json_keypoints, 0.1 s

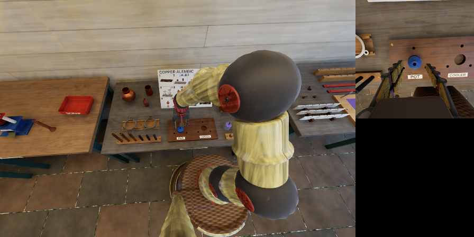R 399 145 104, 1 0 -100, 0 -100 0, 62. Base. Camera 39 189 872, 47 -3 -88, -6 -100 0
{"arm": {"points": [398.8, 145.0, 223.9, 399.4, 186.1, 103.9, 399.5, 103.7, 104.0]}, "base": [0.0, 0.0, 0.000]}

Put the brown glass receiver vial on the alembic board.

{"arm": {"points": [398.9, 141.9, 224.3, 399.4, 183.3, 104.4, 399.6, 100.9, 104.2]}, "base": [-1.0, 8.9, 0.000]}
